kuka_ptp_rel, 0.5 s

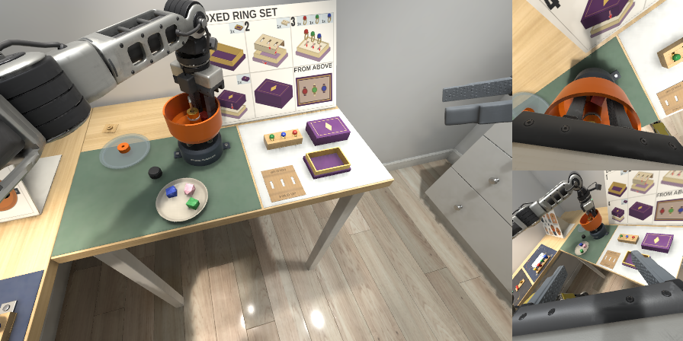R joints 13 45 25 118 -76 93 -15, 388 -266 291, 38 80 -46, 80 -54 -28, 110. L joints 81 10 -78 39 -104 90 -3, 606 135 110, 0 0 -100, -52 -85 0, 33. Torso joints 468. Base. Camera 116 1 483, 62 1 -78, 1 -100 0

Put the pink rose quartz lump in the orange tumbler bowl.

L: PTP_REL {A1 6.48, A2 1.39, A3 1.64, A4 2.95, A5 2.26, A6 6.91, A7 1.95}
